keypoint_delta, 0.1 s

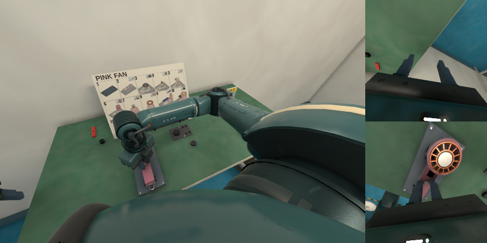R -143 444 221, 0 100 0, 43 0 90, 20. L -482 390 75, -24 94 23, -74 -2 -67, 60. Base. Camera 502, 0 71 71, 100 0 0

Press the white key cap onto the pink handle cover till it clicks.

R500497500497500495503500505 L500500500 B500500500
